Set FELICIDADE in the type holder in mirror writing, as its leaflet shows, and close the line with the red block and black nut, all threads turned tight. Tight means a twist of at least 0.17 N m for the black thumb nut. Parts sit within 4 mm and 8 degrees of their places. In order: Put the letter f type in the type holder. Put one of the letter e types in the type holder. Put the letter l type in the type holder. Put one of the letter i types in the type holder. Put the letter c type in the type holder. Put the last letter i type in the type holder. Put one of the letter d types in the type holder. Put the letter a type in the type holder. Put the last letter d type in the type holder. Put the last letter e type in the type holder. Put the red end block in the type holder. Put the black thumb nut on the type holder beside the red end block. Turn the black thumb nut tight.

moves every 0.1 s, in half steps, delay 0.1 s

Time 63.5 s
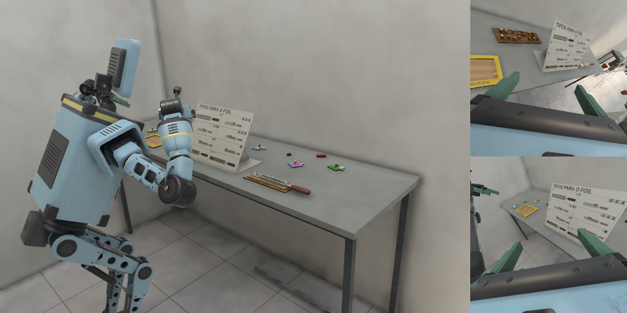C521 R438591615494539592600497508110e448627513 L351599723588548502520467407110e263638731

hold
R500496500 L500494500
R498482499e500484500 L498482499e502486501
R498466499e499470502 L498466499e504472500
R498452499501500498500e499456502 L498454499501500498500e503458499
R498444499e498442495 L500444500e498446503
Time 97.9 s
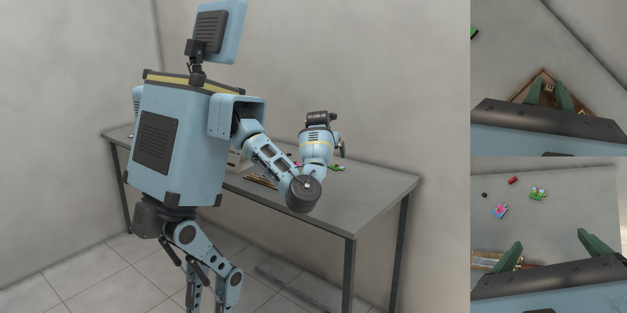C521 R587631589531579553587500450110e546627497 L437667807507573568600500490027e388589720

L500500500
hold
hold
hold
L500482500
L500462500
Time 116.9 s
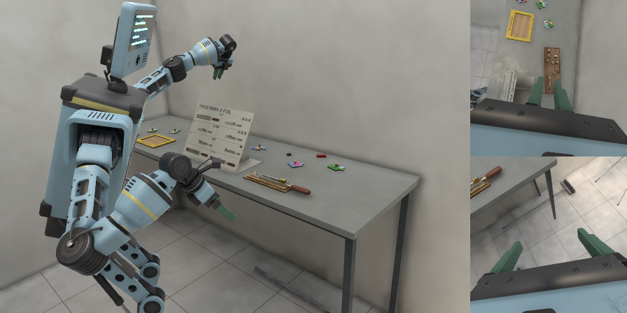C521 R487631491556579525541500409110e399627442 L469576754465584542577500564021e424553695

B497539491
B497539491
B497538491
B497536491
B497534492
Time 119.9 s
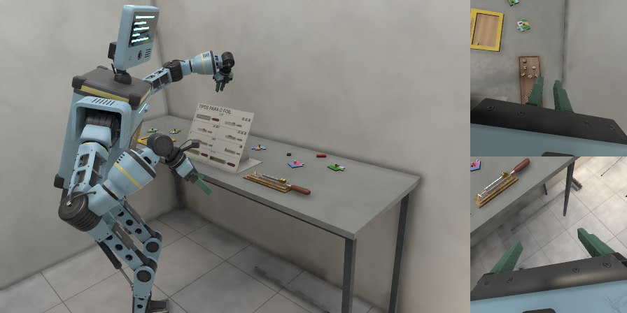C521 R469631530558579521534500406110e379627487 L466607794468584543580500560021e407567755

L478600498496496498500
L478602498e481532516
L478600498498498498500e483530514
L478598496498498498500e485532511
L480596498498498498500e491530507
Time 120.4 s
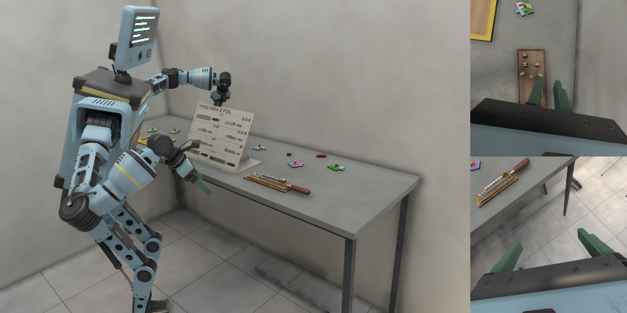C521 R469631531558579521534500406110e379627487 L460634793468586541579500562021e402576760

L482588498498498498500e496526504
L486576497
L488566499
L490558499500498498500
L494550499
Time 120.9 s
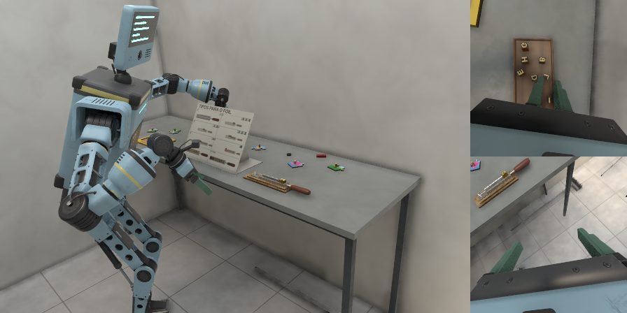C521 R469631530558579521533500406110e379627487 L456656793468586539578500563021e402582760

L498540498
L500524500498500500500
hold
L500500500
hold
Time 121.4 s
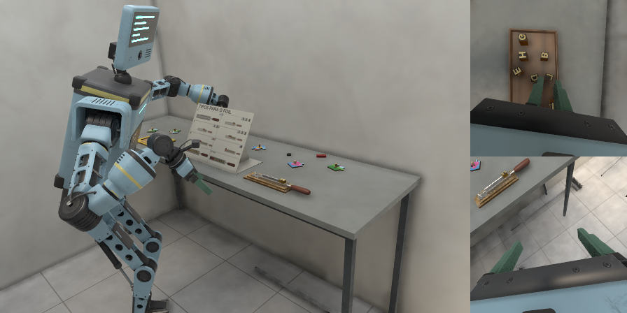C521 R469631531558579520533500406110e379627487 L455663792468587538577500563021e403584759

hold
L496502502
L495504507
L493504509500502500500
L493504511
L495506509
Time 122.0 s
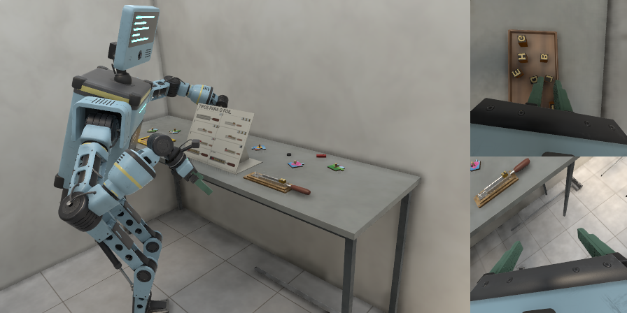C521 R469631531558579521533500406110e379627487 L454663794469587539578500563021e402585760

L497508506
L498510504502502500500
L498512502
L498512500500500500500
L500512500
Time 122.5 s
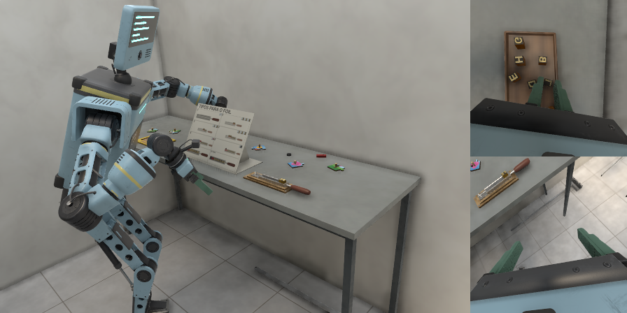C521 R469631530558579521533500406110e379627487 L453666795469586540578500562021e402586760

L500508500
hold
L500500500
hold
L500500500500500500487
hold
